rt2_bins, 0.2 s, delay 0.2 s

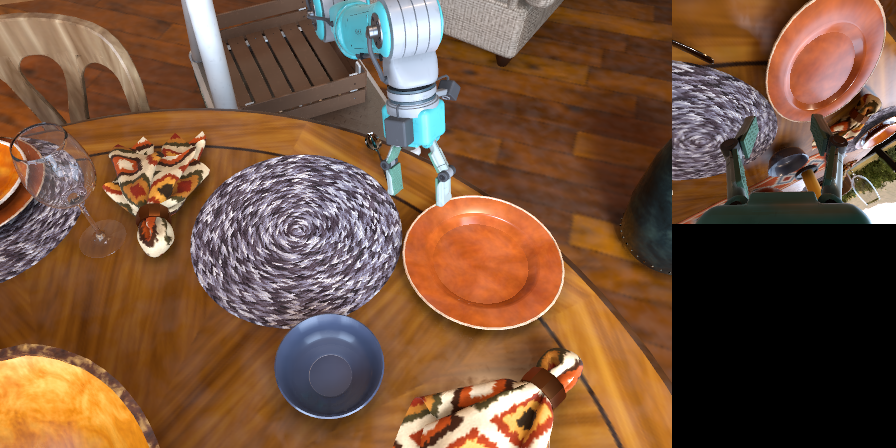R 987 -83 103, 39 -3 -92, 78 54 31, 68. Camera 1417 -358 710, -56 19 -81, 36 93 -3

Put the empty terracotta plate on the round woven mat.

0 120 137 126 138 107 115 118
